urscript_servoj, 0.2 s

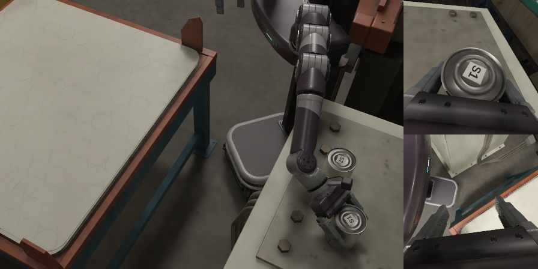R joints -23 -7 1 139 33 39 63, 278 -13 1217, 6 40 -91, 90 38 23, 94. L joints 61 73 -7 48 112 -49 97, 249 860 1136, -39 75 -53, 89 46 0, 94. Torso joints 837. Camera 762 1215 2244, -17 -57 -81, -95 30 -1
servoj([-0.3954, -0.1292, 0.0211, 2.4226, 0.5778, 0.6831, 1.0988]) # right
rq_move(0) # right
servoj([1.0689, 1.2781, -0.1195, 0.8422, 1.9549, -0.8623, 1.6893]) # left
rq_move(0) # left
set_torso([0.837])

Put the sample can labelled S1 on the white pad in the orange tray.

servoj([-0.3963, -0.1288, 0.0212, 2.4224, 0.5776, 0.6825, 1.0997]) # right
servoj([1.0693, 1.2860, -0.1226, 0.8315, 1.9609, -0.8650, 1.6799]) # left
rq_move(109) # left
